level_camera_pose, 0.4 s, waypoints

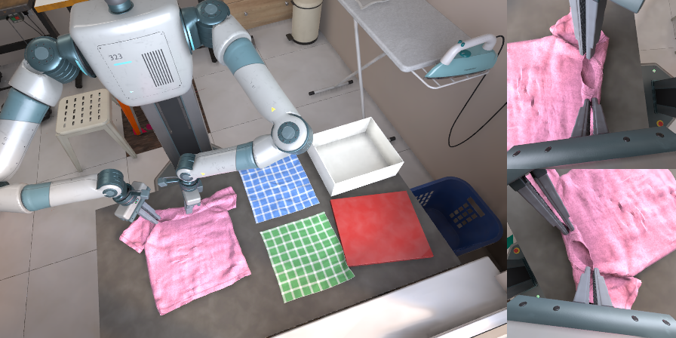R -434 1018 436, 20 98 -5, -32 2 -95, 8. L -314 1024 475, -24 97 -10, -38 0 93, 7. Base. Camera 1048, -6 85 53, 100 7 0
R392754359520598495468502405008 L421756369476597490462500593007 B500500500

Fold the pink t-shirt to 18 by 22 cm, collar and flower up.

R391754359520598495468502405003 L421756369476597490462500593002
